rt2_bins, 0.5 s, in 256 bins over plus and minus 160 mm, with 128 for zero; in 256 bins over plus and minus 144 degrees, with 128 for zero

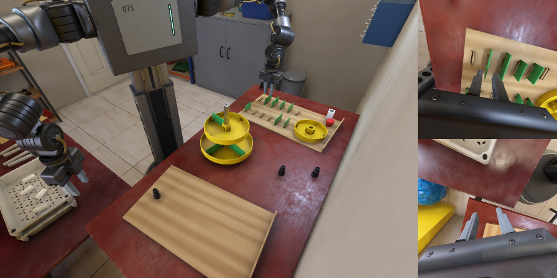R 384 -405 140, 0 0 -100, -81 59 0, 40. L 208 541 81, 1 0 -100, 95 31 1, 22. Base. Camera 938 -217 679, -65 34 -68, 50 87 -5

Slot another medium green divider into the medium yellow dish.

0 128 128 128 128 128 128 163 127 126 100 128 128 128 205 128 128 128
